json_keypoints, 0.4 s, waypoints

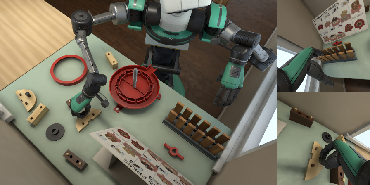R 652 -356 40, 0 0 -100, 67 -74 0, 8, tips 15 34 124, 24 55 126, 6 59 125, -10 40 65, -21 40 59. L 531 202 240, 0 -1 -100, -100 10 0, 96, tips 15 12 123, 21 -106 124, 4 -106 125, -13 -107 122, -28 -104 102. Base. Camera 975 -90 895, -50 -3 -87, -16 99 6
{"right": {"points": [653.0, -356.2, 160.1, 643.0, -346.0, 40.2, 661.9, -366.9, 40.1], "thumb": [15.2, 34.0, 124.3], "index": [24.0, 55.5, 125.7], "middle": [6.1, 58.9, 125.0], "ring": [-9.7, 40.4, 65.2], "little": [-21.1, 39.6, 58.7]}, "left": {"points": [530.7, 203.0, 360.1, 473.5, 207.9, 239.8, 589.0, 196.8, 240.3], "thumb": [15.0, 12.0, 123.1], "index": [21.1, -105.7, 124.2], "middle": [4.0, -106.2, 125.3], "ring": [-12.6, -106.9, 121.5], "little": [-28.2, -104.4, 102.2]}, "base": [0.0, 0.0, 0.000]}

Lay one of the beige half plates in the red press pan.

{"right": {"points": [646.0, -346.6, 193.9, 638.0, -340.3, 73.9, 652.9, -353.6, 73.9], "thumb": [16.6, 47.5, 119.8], "index": [21.9, 48.0, 122.7], "middle": [6.1, 50.9, 122.0], "ring": [-9.7, 40.4, 61.1], "little": [-20.8, 39.7, 55.1]}, "left": {"points": [530.8, 202.2, 360.4, 473.4, 208.6, 240.2, 588.8, 196.6, 240.5]}, "base": [0.2, 0.0, 0.000]}
